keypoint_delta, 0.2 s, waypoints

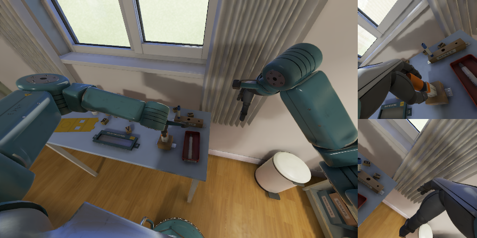R 238 300 345, 0 100 0, 29 0 96, 96, tips 15 -12 123, 21 106 124, 4 106 125. L -68 426 333, 0 100 0, 18 0 -98, 37, tips 15 -20 124, 24 -73 126, 6 -72 125. Base. Camera 547, 0 73 69, 100 0 0

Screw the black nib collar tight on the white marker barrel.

R500500500 L499500501499500508503500492t500494500i500507499m500505500 B500500500
